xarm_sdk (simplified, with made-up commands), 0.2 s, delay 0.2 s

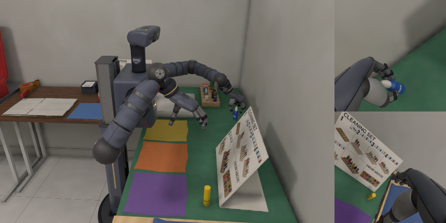R 299 -419 356, 0 0 -100, 100 0 0, 96, tips 15 -12 123, 21 106 124, 4 106 125, -13 107 122, -28 104 102. L 585 158 121, 0 0 -100, -100 0 0, 21, tips 15 -28 124, 24 -63 125, 6 -64 125, -10 -42 56, -22 -42 51. Base. Camera 299 -1293 842, -7 89 -45, 100 8 -1
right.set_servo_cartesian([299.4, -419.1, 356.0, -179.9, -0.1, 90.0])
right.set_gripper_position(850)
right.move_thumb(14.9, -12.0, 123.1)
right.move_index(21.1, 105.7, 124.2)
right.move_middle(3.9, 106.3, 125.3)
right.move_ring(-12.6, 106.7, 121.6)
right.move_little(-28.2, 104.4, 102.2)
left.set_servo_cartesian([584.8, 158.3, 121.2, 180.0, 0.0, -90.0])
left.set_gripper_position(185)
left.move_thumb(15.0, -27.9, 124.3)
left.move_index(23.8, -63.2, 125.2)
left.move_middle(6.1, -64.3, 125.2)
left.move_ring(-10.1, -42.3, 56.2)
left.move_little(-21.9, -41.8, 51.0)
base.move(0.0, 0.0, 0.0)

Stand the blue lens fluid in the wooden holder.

right.set_servo_cartesian([299.2, -419.0, 356.1, -180.0, 0.0, 90.1])
left.set_servo_cartesian([575.1, 225.7, 171.8, 180.0, 0.2, -84.8])
left.set_gripper_position(54)
left.move_thumb(16.1, -39.5, 121.3)
left.move_index(22.8, -56.7, 123.4)
left.move_middle(5.6, -58.8, 123.4)
left.move_ring(-10.1, -43.2, 55.8)
left.move_little(-21.5, -41.8, 50.9)
